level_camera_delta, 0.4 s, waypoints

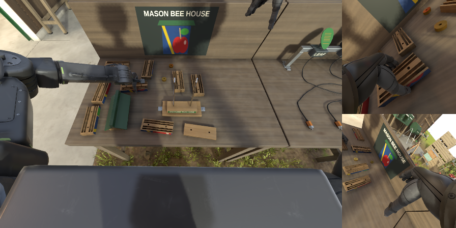R 298 221 483, 0 100 -1, -46 1 89, 81, tips 13 -10 103, 18 89 104, 3 90 105, -11 90 102, -24 88 86. L -198 552 478, -1 100 0, 7 0 -100, 55, tips 13 -5 104, 18 -72 105, 3 -72 105, -11 -72 102, -23 -70 91. Base. Camera 566, 0 88 47, 100 0 0

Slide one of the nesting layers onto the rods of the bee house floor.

R508503507501497499500 L500500500500500500483t501467494i499518498m500509499r500502500l500502501 B500500500
